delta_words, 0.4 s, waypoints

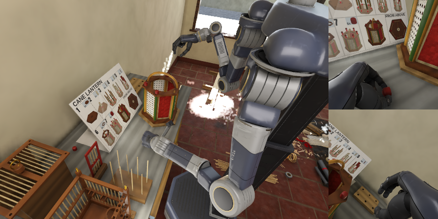R 119 399 985, -37 93 3, -92 -37 8, 27, tips 15 26 124, 24 67 126, 7 67 125, -10 40 66, -21 39 60. L 12 721 596, 29 80 53, 89 -1 -46, 6, tips 16 -30 124, 16 -59 125, 6 -44 66, -10 -41 59, -21 -40 54. Base. Camera 735, 6 65 76, 100 -9 0

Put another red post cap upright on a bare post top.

R open 1t500500500i500500500m500500500r500500500l500500500 L right 5 up 49 away 9 tipnear 4 cw 5 tipleft 3 close 6t500494499i500504499m500499500r499499500l500500500 B500500500
